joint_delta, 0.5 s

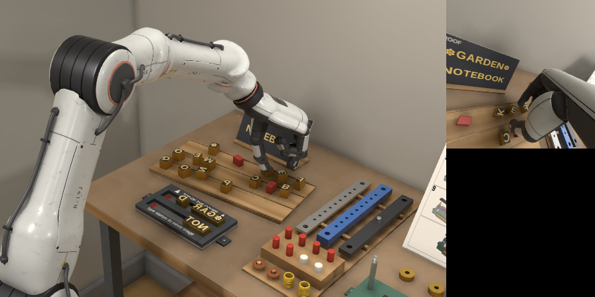R joints -9 25 89 -54 52 54, 751 26 61, 0 -4 -100, 82 -58 2, 21, tips 22 37 176, 22 97 178, 9 62 105, -14 57 94, -30 56 84. Torso joints 380. Base. Camera -347 -662 870, 68 52 -52, 62 -78 3

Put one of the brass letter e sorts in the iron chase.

R516496508538439461499t500500500i500499500m500500500r500500500l500500500 B500500500
